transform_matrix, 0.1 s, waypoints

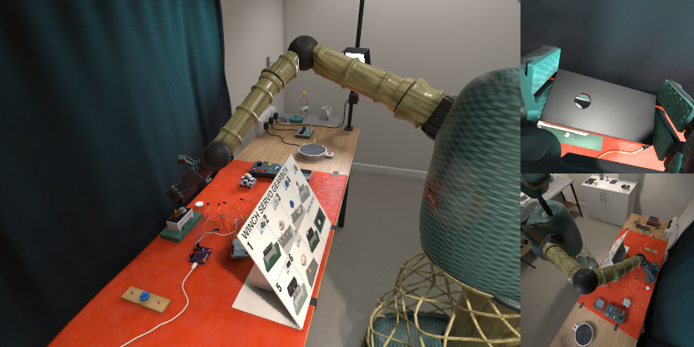R 929 -269 141, 69 -25 -67, -34 -94 0, 93. Base. Camera 593 616 701, 5 -87 -50, -100 -3 -5
matrix: 0.635 -0.340 0.694 0.929 -0.227 -0.941 -0.253 -0.269 0.738 0.003 -0.674 0.141; gripper: 0.093
base: 0.000 0.000 0.000

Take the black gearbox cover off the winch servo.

matrix: 0.631 -0.349 0.693 0.909 -0.232 -0.937 -0.261 -0.319 0.740 0.004 -0.672 0.140; gripper: 0.081
